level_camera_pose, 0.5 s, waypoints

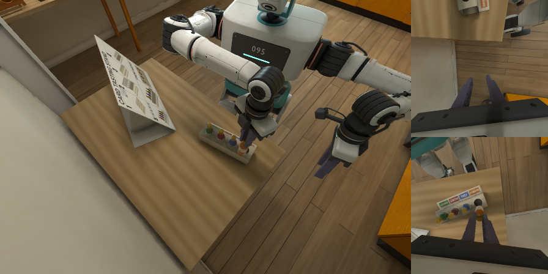R 130 561 307, 0 100 0, 47 0 -88, 17. L 366 578 213, 2 99 -17, 52 13 85, 40. Base. Camera 718, -1 87 50, 100 1 0
R533640327500600500547500412017 L592645303502599483552513585040 B500500500

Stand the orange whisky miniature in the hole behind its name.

R537642332500600500552500415000 L592644303501599484552513585040
